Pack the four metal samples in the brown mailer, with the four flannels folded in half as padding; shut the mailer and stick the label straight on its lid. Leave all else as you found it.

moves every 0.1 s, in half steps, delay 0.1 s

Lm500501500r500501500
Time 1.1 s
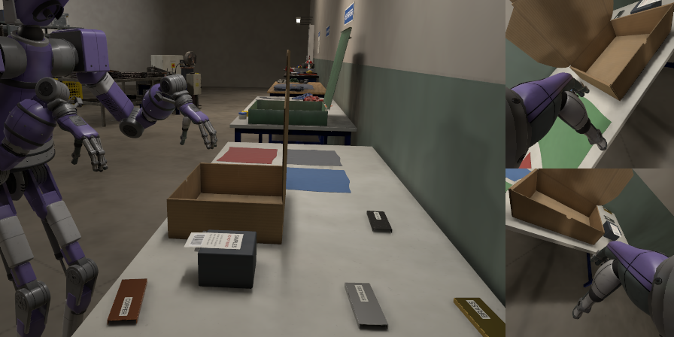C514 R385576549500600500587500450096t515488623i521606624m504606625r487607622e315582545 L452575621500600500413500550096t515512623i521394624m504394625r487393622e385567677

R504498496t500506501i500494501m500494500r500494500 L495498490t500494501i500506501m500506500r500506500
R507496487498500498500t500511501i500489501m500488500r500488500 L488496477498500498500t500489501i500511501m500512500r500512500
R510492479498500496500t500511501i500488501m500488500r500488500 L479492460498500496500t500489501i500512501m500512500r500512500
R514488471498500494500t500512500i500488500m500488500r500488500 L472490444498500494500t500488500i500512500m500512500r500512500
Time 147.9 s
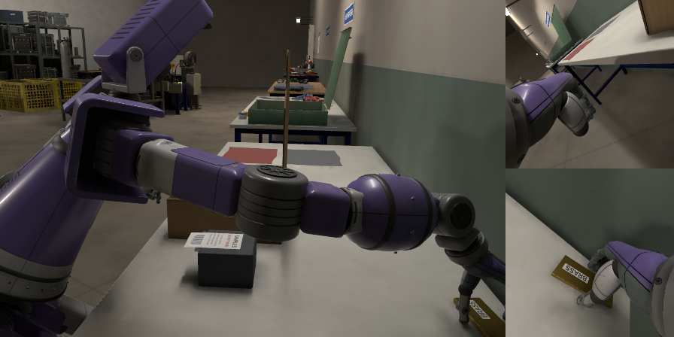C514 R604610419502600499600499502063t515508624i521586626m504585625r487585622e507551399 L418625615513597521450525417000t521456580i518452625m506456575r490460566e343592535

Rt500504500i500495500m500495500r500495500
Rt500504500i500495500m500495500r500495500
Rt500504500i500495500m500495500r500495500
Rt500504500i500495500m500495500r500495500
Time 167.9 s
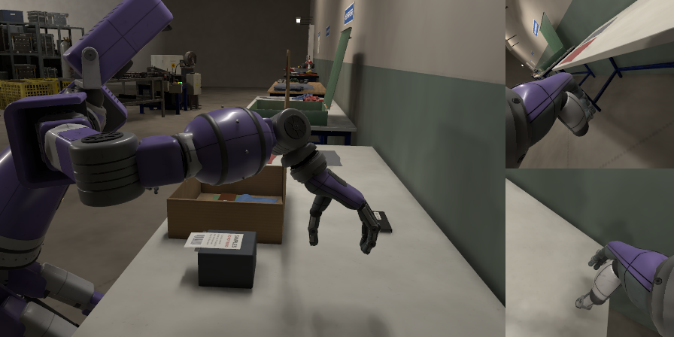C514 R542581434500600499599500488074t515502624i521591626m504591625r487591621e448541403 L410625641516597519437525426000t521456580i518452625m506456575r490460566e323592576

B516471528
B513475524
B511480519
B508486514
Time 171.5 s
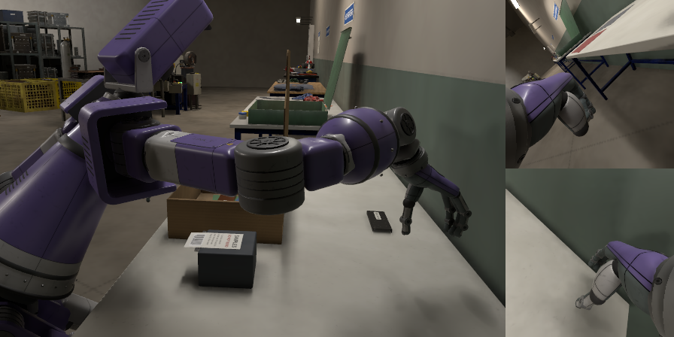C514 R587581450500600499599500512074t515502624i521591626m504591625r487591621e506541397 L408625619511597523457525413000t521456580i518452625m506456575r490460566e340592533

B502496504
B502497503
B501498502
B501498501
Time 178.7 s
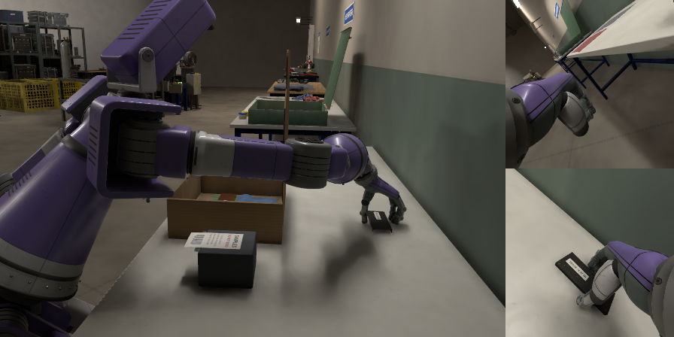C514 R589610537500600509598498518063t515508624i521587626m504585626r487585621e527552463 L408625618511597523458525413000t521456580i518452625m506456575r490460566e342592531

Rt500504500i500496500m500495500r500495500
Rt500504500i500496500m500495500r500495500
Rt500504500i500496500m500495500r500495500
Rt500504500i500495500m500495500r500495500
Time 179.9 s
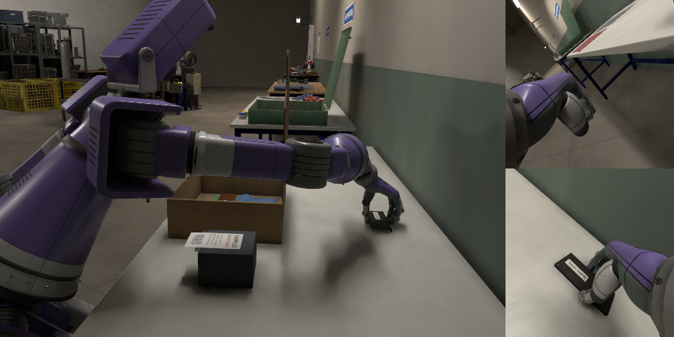C514 R589610537500600509598498518047t515516624i521580626m504575625r487573621e527552463 L408625618511597523458525413000t521456580i518452625m506456575r490460566e342592531

Rt501520496
hold
hold
R500486498
R500472494
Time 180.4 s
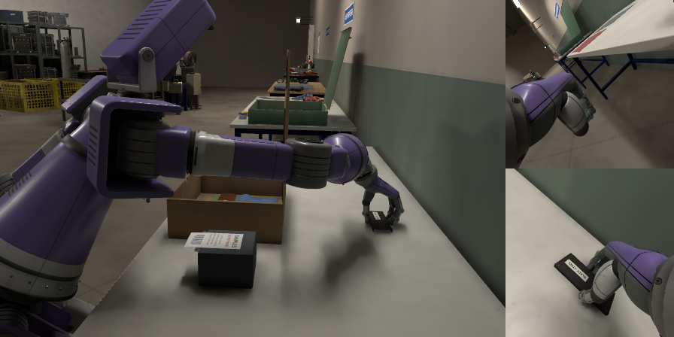C514 R589610537500600509598498518047t515516624i521580625m504575626r487571621e527553463 L408625618511597523458525413000t521456580i518452625m506456575r490460566e342592531

R499458488
R498454480498500500500
R500456468e507472467
R497464458e506474453
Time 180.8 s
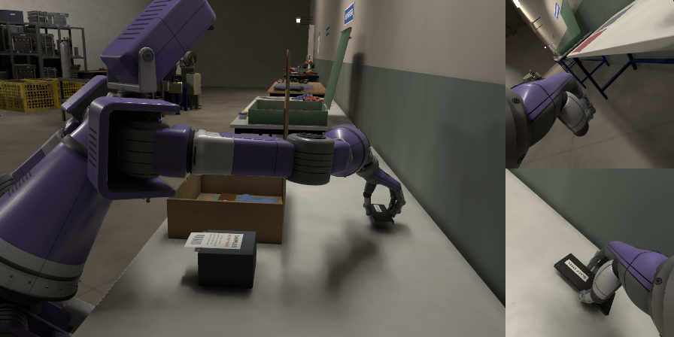C514 R589600534500600508598498518047t515516624i521580625m504575626r487571621e528547457 L408625618511597523458525413000t521456580i518452625m506456575r490460566e342592531

R496472450
R496476448
R496480448
R496480446
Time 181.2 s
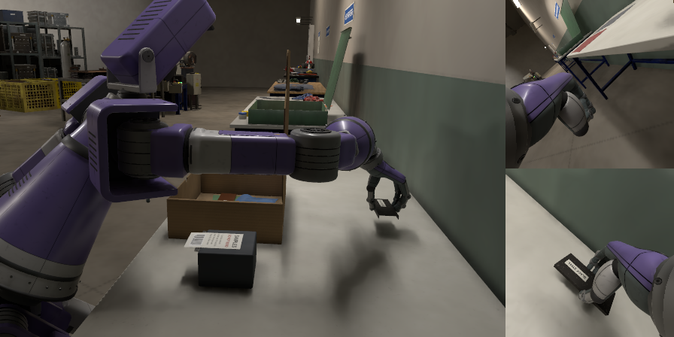C514 R588595523500600509598498518047t515516624i521580625m504575626r487571621e529545445 L408625618511597523458525413000t521456580i518452625m506456575r490460566e342592531

R496482446
R496484446
R498484446
R498484448e490488453
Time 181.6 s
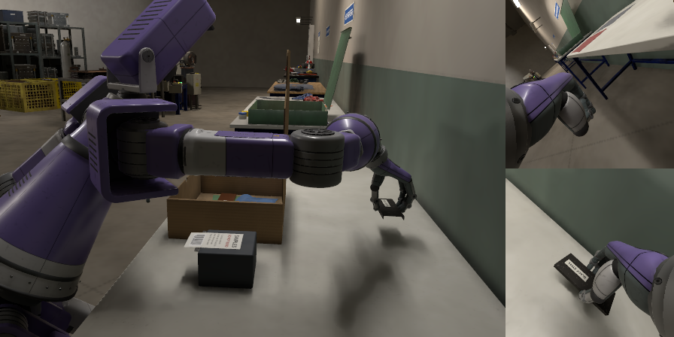C514 R587591512500600508598498518047t515516624i521580625m504575626r487571621e528544436 L408625618511597523458525413000t521456580i518452625m506456575r490460566e342592531

R496484446
R496484446
R496484446
R494484446
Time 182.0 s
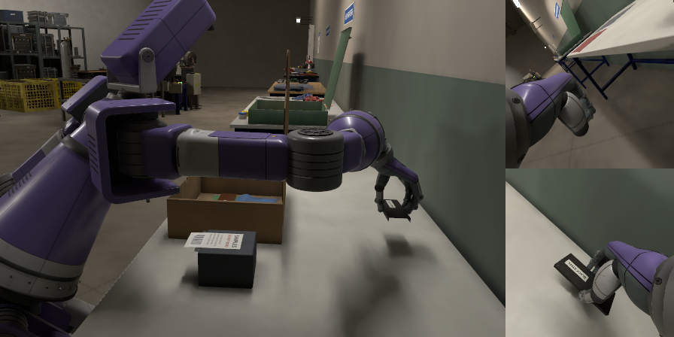C514 R587588501500600508598498518047t515516624i521580625m504575626r487571621e525542426 L408625618511597523458525413000t521456580i518452625m506456575r490460566e342592531

R492484446
R490484447
R490484447500498500500
R488484447
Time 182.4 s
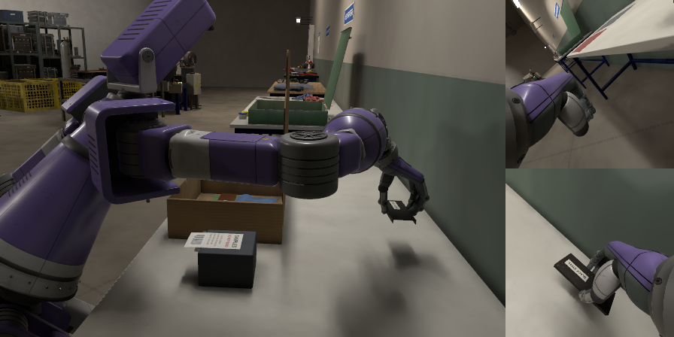C514 R585585489500600508598498518047t515516624i521580625m504575626r487571621e521541415 L408625618511597523458525413000t521456580i518452625m506456575r490460566e342592531

R484486449500498500500
R482488449500496500500
R480488449500496502500
R478488452500496502500
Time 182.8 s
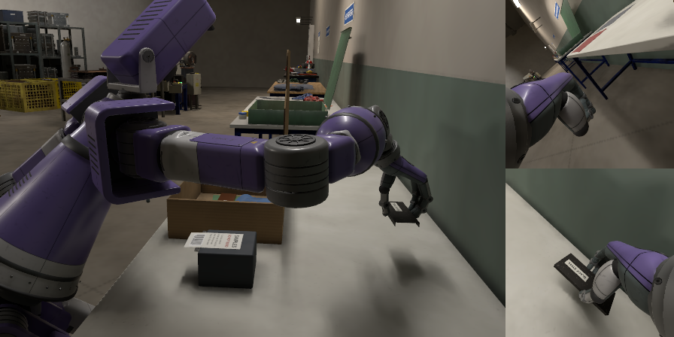C514 R581581476501600509598498521047t515516624i521580625m504575626r487571621e514541403 L408625618511597523458525413000t521456580i518452625m506456575r490460566e342592531

R474488452500494500500
R472488452500494500500
R468490452500494502500
R469490456498494502500
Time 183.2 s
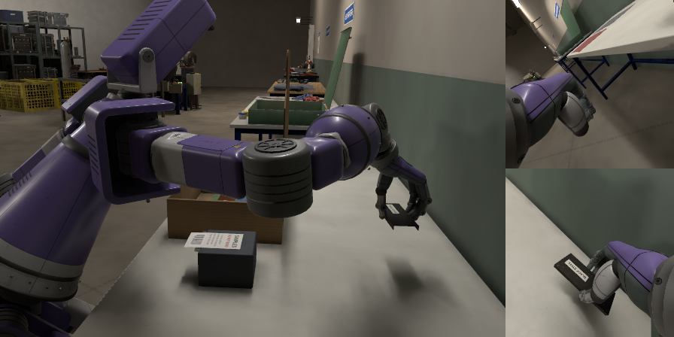C514 R576579467500600509597498524047t515516624i521580625m504575626r487571621e508541395 L408625618511597523458525413000t521456580i518452625m506456575r490460566e342592531

R469490456498494500500
R467490456500492500500
R465490457500492500500
R467490458500492502500
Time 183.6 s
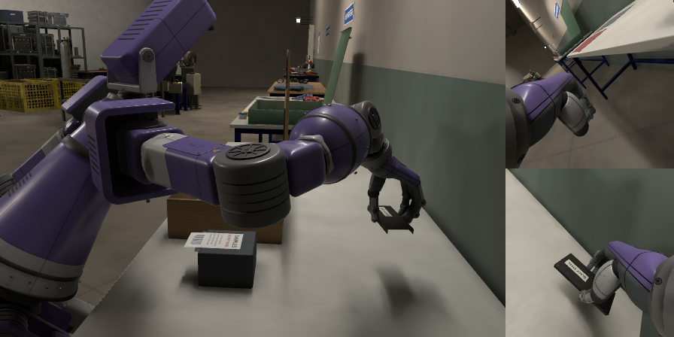C514 R569577457500600508596498529047t515516624i521580625m504575626r487571621e499542387 L408625618511597523458525413000t521456580i518452625m506456575r490460566e342592531

R467492456500492502500
R469492456500494500500
R469490460500494500500t502521496
R473492464500494502500e464508479
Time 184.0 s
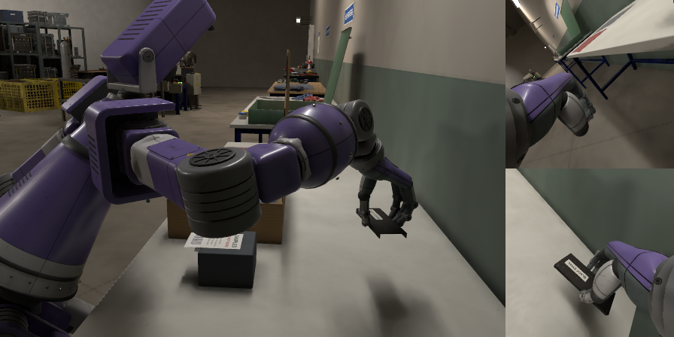C514 R561575447499600508594498534047t515516624i521580625m504575626r487571621e488542380 L408625618511597523458525413000t521456580i518452625m506456575r490460566e342592531

R478494472500496502500e471510484
R484496481500498500500e481506491
R493498490500498500500
R498500496
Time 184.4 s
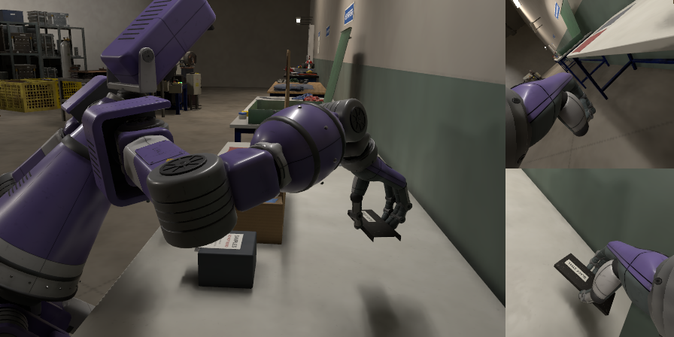C514 R556574441499600508593498537047t515516624i521580625m504575626r487571621e481543377 L408625617511597523458525413000t521456580i518452625m506456575r490460566e342592531

hold
hold
hold
B500502499
B499506496
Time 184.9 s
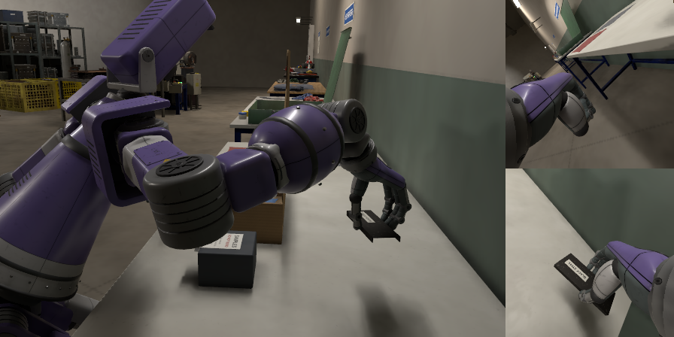C514 R556574441499600508593498538047t515516624i521580625m504575626r487571621e481543377 L408625618511597523458525413000t521456580i518452625m506456575r490460566e342592531

B498510493
B497513490
B497517487
B497521484
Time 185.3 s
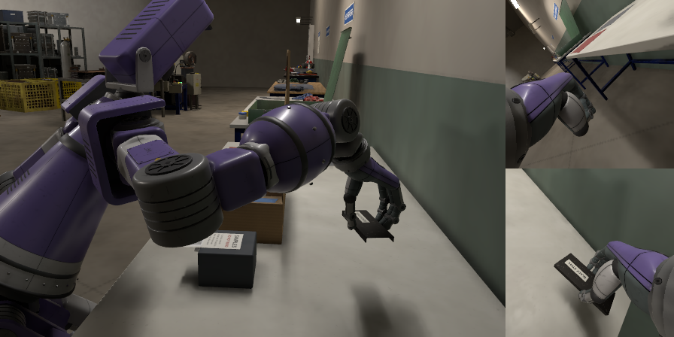C514 R552574441499600509593498535047t515516624i521580625m504575626r487571621e474543379 L408625621511597522456525414000t521456580i518452625m506456575r490460566e339592537

R500498502 B496524482
B496527480
B495530478
B495533476
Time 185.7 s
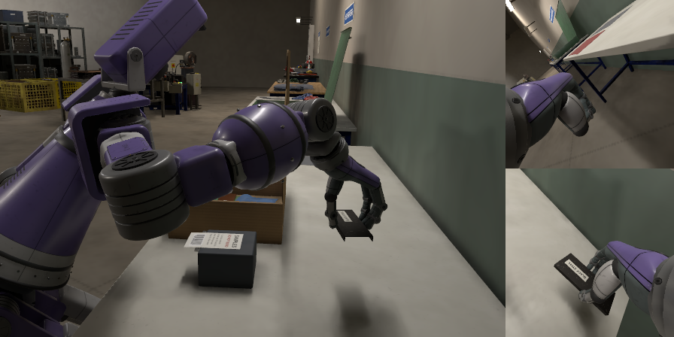C514 R542574441499600509595498530047t515516624i521580625m504575626r487571621e461543385 L410625629513597522451525416000t521456580i518452625m506456575r490460566e336592551

B495534475
B494536473
B494537472
B494537472
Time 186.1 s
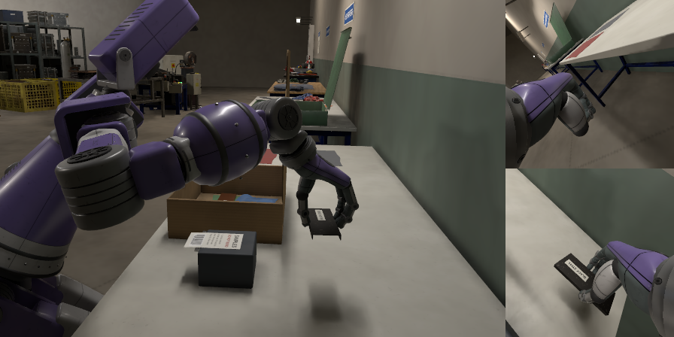C514 R529574443500600509597498522047t515516624i521580625m504575626r487571621e443543393 L412625641514597521445525420000t521456580i518452625m506456575r490460566e332592569

B494537473
B494538473
B494538472
B494537472
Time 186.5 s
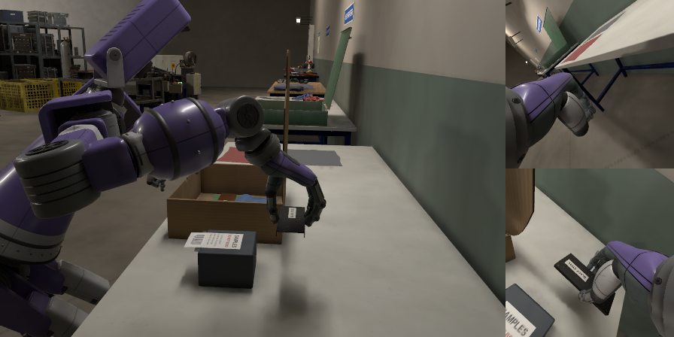C514 R517574445501600509599498515047t515516624i521580625m504575626r487571621e429543401 L415625652516597520439525425000t521456580i518452625m506456575r490460566e330592583

B495536473
B495533475
B495532476
B495529478
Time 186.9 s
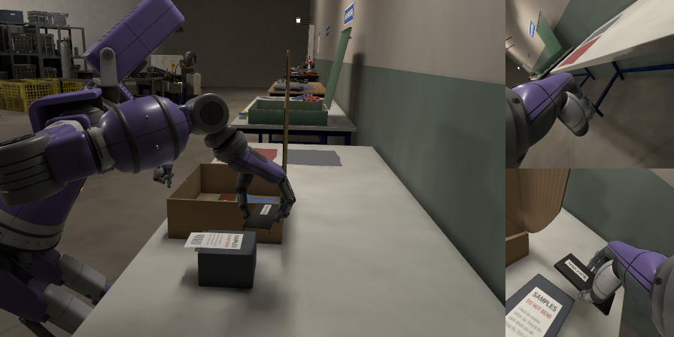C514 R504574449501600509600498507047t515516624i521580625m504575626r487571621e413543412 L419625664517597518433525430000t521456580i518452625m506456575r490460566e329592602

B496526481
B496523483
B497521485
B497517487
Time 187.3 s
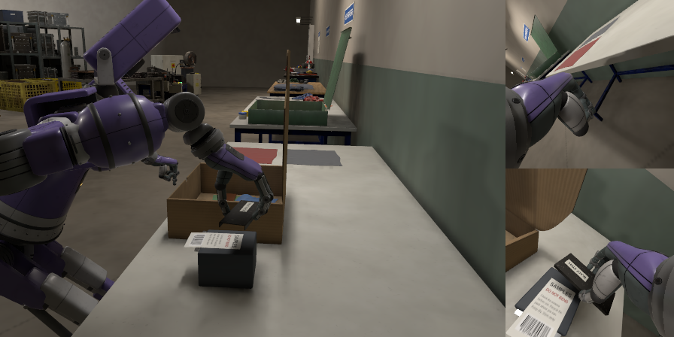C514 R495574453502600508600498501047t515516624i521580625m504575626r487571621e402543421 L423625672518597517429525434000t521456580i518452625m506456575r490460566e329592616

B498513490
B498509493
B499505497
hold
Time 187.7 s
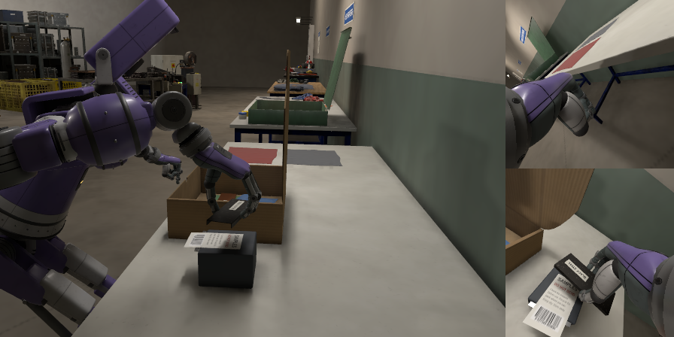C514 R490574455502600508600498498047t515516624i521580625m504575626r487571621e395543427 L425625676519597516427525437000t521456580i518452625m506456575r490460566e329592623

hold
R501500514500498500500
R501498534500496500500
R502498554500496500500
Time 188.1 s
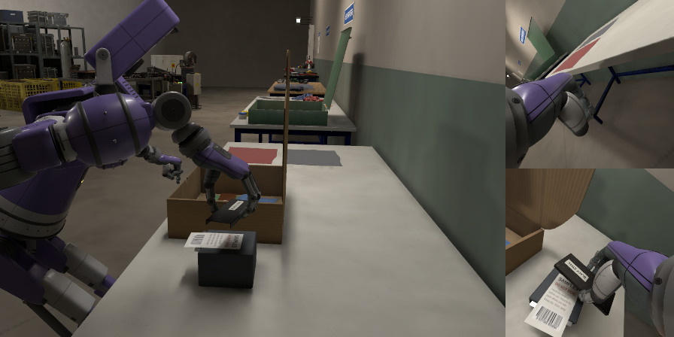C514 R490574457502600508600498499047t515516624i521580625m504575626r487571621e397543427 L425625676519597517427525437000t521456580i518452625m506456575r490460566e329592623

R503500562500494500500
R503500566500492500500
R501498568500492500500
R501498568500494500500
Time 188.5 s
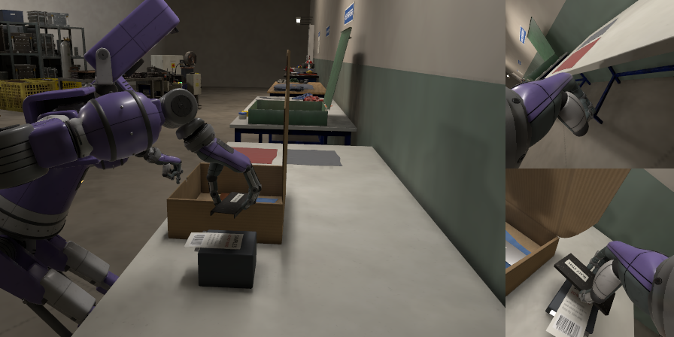C514 R490574471502600508600498503047t515516624i521580625m504575626r487571621e404542427 L425625676519597516427525437000t521456580i518452625m506456575r490460566e329592623

R503500568502494500500
R503500570502492500500
R503498568500492500500
R503498568500492500500
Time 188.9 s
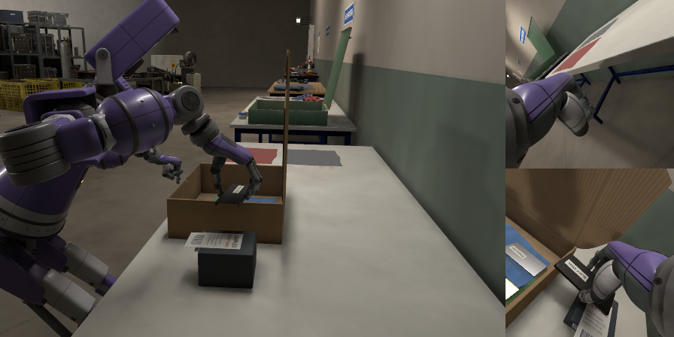C514 R491574486501600509600498509047t515516624i521580625m504575626r487571621e414541429 L425625676519597517427525437000t521456580i518452625m506456575r490460566e329592623

R503500568500494500500
R503500568500494500500
R503500568502494500500e558488522
R505500568e560486523
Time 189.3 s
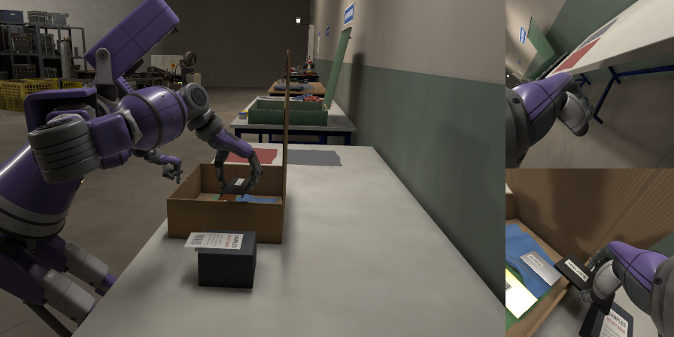C514 R492574499501600508599498513047t515516624i521580625m504575626r487571621e423540431 L425625676519597517427525437000t521456580i518452625m506456575r490460566e329592623

R505500568500496500500e560490527
R505500570500494500500e565490535
R507500568
R509500567500498500500
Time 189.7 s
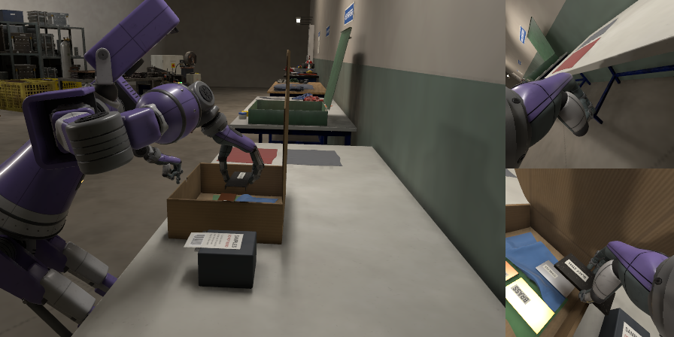C514 R493574516500600509599498517047t515516624i521580625m504575626r487571621e439537440 L425625676519597516427525437000t521456580i518452625m506456575r490460566e329592623

R509502567500498500500
R509502565
R511502567
R511500567e550486552
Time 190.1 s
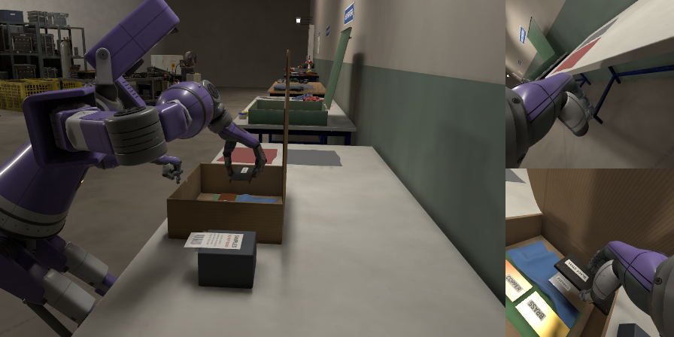C514 R495574531500600509598499517047t515516624i521580625m504575626r487571621e452536451 L425625676519597517427525437000t521456580i518452625m506456575r490460566e329592623

R511502565
R511502567
R511504565
R511506565
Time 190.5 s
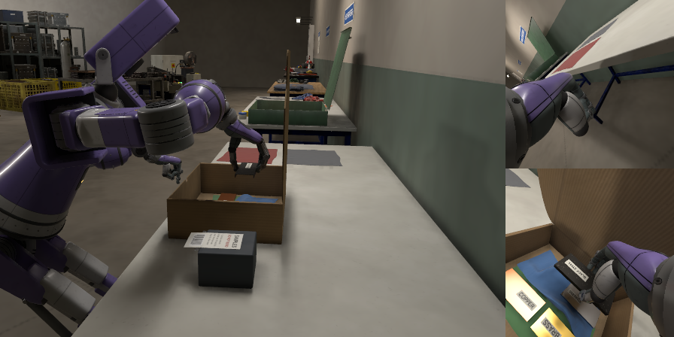C514 R498575545500600509598499518047t515516624i521580625m504575626r487571621e462535463 L425625676519597517427525437000t521456580i518452625m506456575r490460566e329592623

R511512565
R511520565e531504560
R510528557e524508554
R508540546e517514539
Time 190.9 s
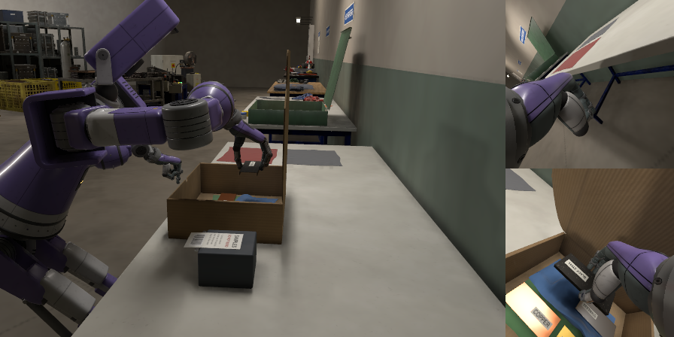C514 R500579560500600509598499518047t515516624i521580625m504575626r487571621e469536477 L425626676519597516427525437000t521456580i518452625m506456575r490460566e329593624

R507552534
R506562522
R505566514
R505560508
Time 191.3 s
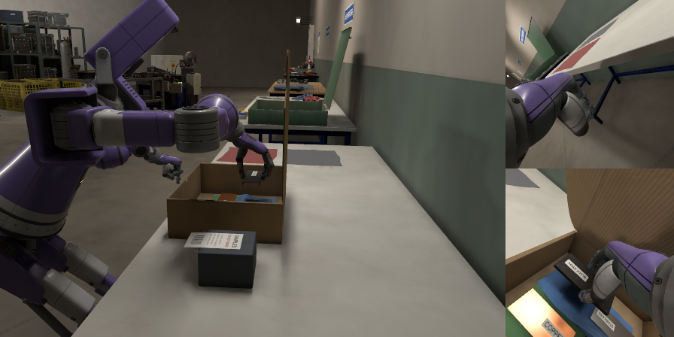C514 R502591566500600509598499518047t515516624i521580625m504575626r487571621e471543482 L425625676519597516427525437000t521456580i518452625m506456575r490460566e329592623

R503554508
R502540506
R502528504e500512502
R500514502e500504500
